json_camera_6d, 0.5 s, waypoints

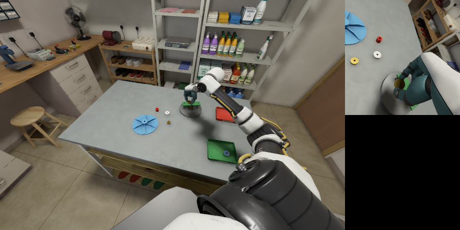R 100 -81 729, -1 69 73, -68 -54 50, 8, tips 16 30 124, 16 62 126, 6 45 63, -10 43 56, -22 42 51. Base. Head -33 45. Camera 1460, 1 -69 -73
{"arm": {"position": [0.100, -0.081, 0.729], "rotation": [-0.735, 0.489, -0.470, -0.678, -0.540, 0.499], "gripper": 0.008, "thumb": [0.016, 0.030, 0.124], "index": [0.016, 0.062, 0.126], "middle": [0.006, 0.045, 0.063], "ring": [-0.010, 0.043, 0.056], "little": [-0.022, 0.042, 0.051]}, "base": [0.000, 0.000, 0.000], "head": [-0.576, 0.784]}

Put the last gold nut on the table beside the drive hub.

{"arm": {"position": [0.059, 0.010, 0.768], "rotation": [-0.909, 0.292, -0.299, -0.417, -0.661, 0.624], "gripper": 0.000, "thumb": [0.018, 0.047, 0.119], "index": [0.018, 0.046, 0.120], "middle": [0.006, 0.044, 0.063], "ring": [-0.010, 0.043, 0.056], "little": [-0.021, 0.041, 0.052]}, "base": [0.000, 0.000, -0.001], "head": [-0.575, 0.784]}
